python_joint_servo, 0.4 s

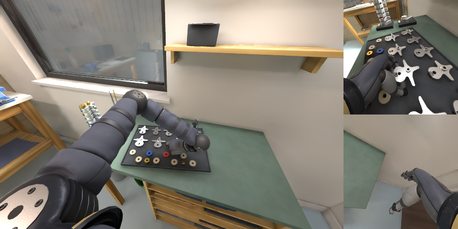R joints -13 121 20 110 100 -52 36, 515 -359 279, 0 0 -100, 100 0 0, 96, tips 15 -12 123, 21 106 124, 4 106 125, -13 107 122, -28 104 102. L joints 94 25 -122 101 -107 101 23, 507 236 8, 41 19 -89, 43 -90 0, 29, tips 16 -17 110, 16 -77 111, 6 -44 63, -10 -41 57, -22 -41 51. Torso joints 647. Base. Head 30 36. Camera 125 44 554, 69 41 -59, 51 -86 0
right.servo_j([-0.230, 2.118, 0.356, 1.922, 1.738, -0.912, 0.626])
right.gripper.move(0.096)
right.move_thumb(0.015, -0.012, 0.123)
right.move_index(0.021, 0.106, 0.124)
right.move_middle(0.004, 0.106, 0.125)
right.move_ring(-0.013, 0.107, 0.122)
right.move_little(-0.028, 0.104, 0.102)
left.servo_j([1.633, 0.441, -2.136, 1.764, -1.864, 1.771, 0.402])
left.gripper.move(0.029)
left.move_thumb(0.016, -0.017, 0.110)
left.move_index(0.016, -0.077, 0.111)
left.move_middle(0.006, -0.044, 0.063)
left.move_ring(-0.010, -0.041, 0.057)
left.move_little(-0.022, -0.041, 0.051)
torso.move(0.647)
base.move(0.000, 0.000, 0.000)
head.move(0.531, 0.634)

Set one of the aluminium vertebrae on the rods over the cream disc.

right.servo_j([-0.228, 2.116, 0.355, 1.924, 1.737, -0.913, 0.627])
left.servo_j([1.665, 0.453, -2.122, 1.787, -1.843, 1.794, 0.394])
left.gripper.move(0.014)
left.move_thumb(0.016, -0.028, 0.108)
left.move_index(0.018, -0.066, 0.108)
left.move_middle(0.006, -0.045, 0.063)
left.move_ring(-0.011, -0.042, 0.056)
left.move_little(-0.021, -0.041, 0.051)
head.move(0.530, 0.633)
